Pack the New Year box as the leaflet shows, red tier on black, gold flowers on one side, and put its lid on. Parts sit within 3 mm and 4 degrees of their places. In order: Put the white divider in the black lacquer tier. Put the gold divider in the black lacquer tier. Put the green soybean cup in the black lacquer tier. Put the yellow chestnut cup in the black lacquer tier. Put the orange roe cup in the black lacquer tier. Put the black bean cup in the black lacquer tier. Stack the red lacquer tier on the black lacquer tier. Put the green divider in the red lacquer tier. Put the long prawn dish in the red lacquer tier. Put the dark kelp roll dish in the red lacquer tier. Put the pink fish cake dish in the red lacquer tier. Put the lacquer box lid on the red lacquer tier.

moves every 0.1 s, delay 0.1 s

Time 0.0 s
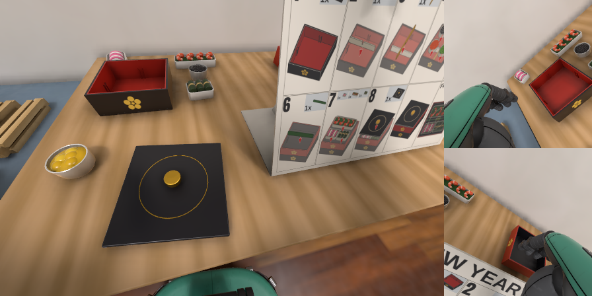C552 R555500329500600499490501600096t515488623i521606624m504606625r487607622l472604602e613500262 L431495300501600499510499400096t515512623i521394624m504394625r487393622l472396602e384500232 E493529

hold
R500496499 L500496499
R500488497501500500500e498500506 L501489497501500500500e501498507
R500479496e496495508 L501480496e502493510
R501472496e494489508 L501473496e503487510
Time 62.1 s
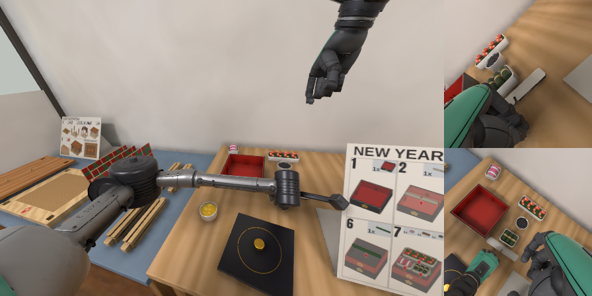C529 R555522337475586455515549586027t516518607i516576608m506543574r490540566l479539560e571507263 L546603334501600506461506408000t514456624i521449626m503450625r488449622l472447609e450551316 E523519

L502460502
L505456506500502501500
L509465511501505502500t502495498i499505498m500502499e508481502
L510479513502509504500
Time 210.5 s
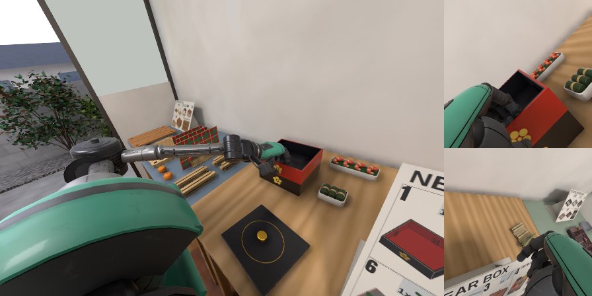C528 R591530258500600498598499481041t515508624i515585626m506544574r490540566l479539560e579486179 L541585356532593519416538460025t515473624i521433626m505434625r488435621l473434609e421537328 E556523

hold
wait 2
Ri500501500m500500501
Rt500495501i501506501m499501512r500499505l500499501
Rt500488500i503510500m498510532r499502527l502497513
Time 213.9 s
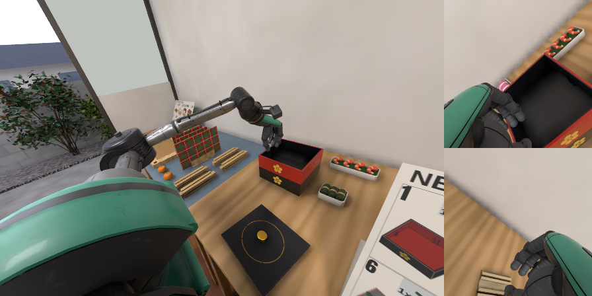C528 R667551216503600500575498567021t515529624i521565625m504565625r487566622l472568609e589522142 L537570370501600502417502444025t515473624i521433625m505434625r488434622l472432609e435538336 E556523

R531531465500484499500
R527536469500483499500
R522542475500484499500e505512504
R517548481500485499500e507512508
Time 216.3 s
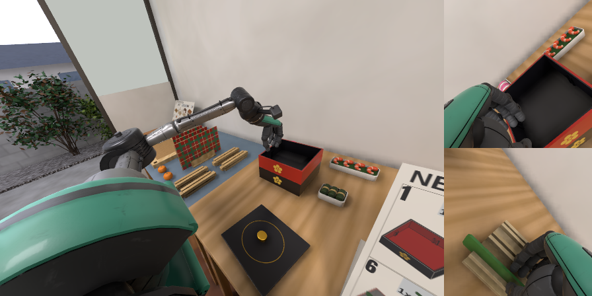C528 R680600201502600503538497593013t515533624i521561625m504562625r487560622l472562609e595539148 L537570370501600502417502444025t515473624i521433625m505434625r488434622l472432609e435538337 E556523

Ri500496500m500495500r500495500l500494500
Rt500505500i500494500m500495500r500495500l500494500
Rt500506500i500494500m500495500r500494500l501494500
Rt500506500i500494500m500495500r500495500
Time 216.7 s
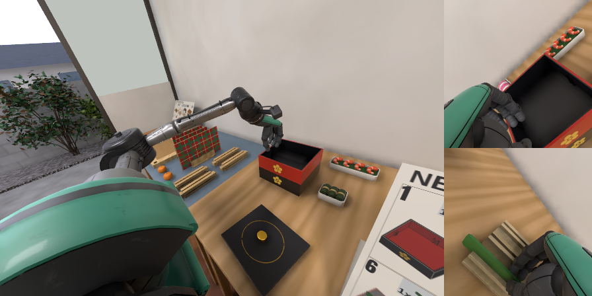C528 R680600201502600503538497592003t515537625i521556626m504555625r487555622l472555610e595539148 L537570370501600502417502444025t515473624i521433625m505434625r488434622l472432609e435538336 E556523

Rt500501500i500498500m500495500
Rt500507497i500495498m500500499r500496500l500498500
Rt501514494i499492496m500499498
Rt502519493i499490496m500498498
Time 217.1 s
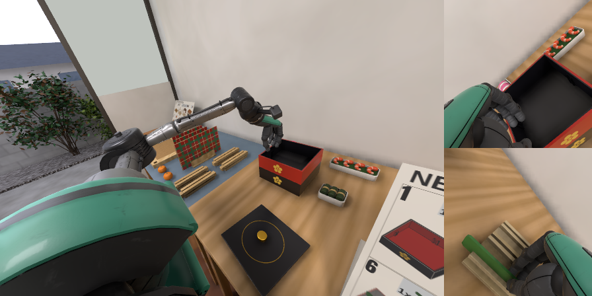C528 R680600201502600503538497592000t515539624i521555626m504553625r487550622l473552610e595539148 L537570370501600502417502444025t515473624i521433625m505434625r488434622l472432609e435538336 E556523

Rt501517493r501497498
Ri500489496r501496498l500499500
Rt501516494
Rr500497499
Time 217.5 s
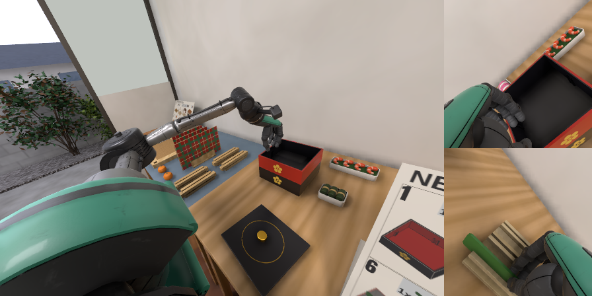C528 R680600201502600503538497593000t516540624i522555626m504553625r488549622l472551610e595539148 L537570370501600502417502444025t515473624i521433625m505434625r488434622l472432609e435538336 E556523

hold
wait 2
R500500501
hold
hold
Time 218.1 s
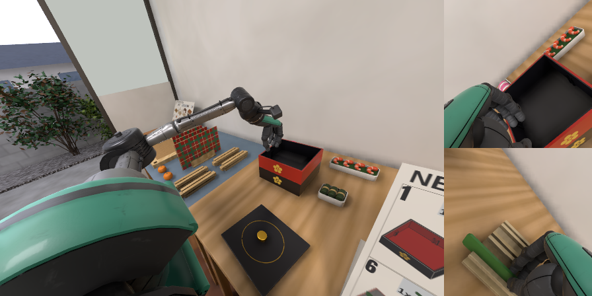C528 R680600201502600503538497593000t516540624i522555626m504553625r487549622l472550610e595539148 L537570370501600502417502444025t515473624i521433625m505434625r488434622l472432609e435538337 E556523

hold
R500489500e500492500
R500479500
R500472500
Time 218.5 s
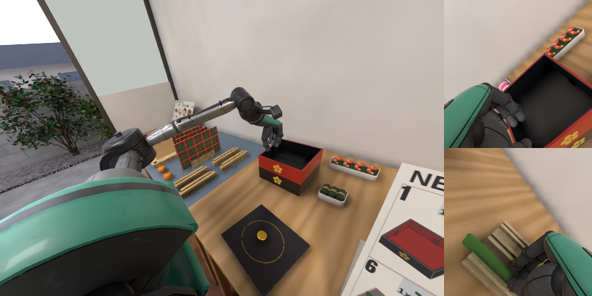C528 R680597201502600503538497592000t516540624i522555626m504553625r487549622l472550610e595539148 L537570370501600502417502444025t515473624i521433625m505434625r488434622l472432609e435538337 E556523

R499477499
R500485500t500516494i498488495r501496498
hold
hold
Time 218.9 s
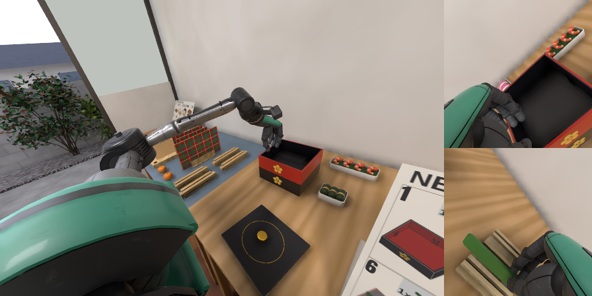C528 R680590201502600503538497592000t516540624i521555626m504553625r487549622l472550610e595535147 L537570370501600502417502444025t515473624i521433625m505434625r488434622l472432609e435538337 E556523

hold
hold
R496495493
R491489485
R486482474
